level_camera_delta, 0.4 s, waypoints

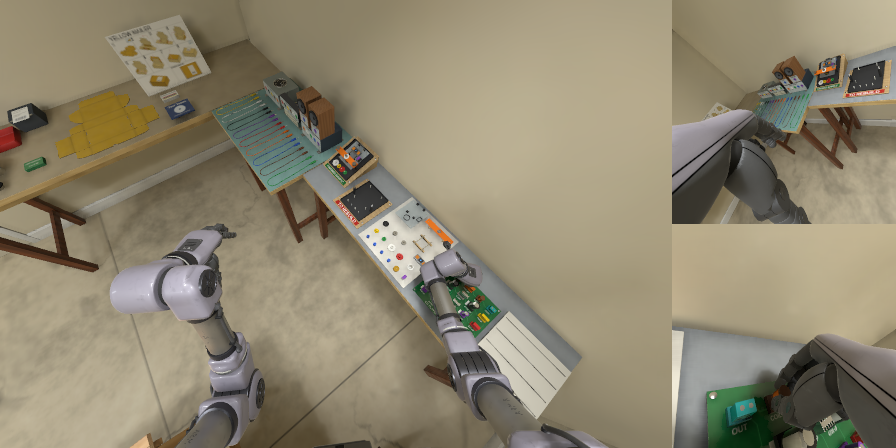R 495 883 202, 12 99 -1, 98 -12 -13, 8, tips 16 38 123, 22 61 125, 5 61 125, -12 43 55, -28 40 50. L -290 556 178, -7 100 6, -5 5 -100, 96, tips 15 12 123, 26 -105 124, 5 -106 125, -16 -106 122, -40 -102 103. Base. Head -6 64. Camera 930, 0 90 43, 100 0 0

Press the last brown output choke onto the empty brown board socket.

R498501500503484493492t505540475i498476489m500478488r500500501l500500500 L500500500t500500500l500500500 B500500500
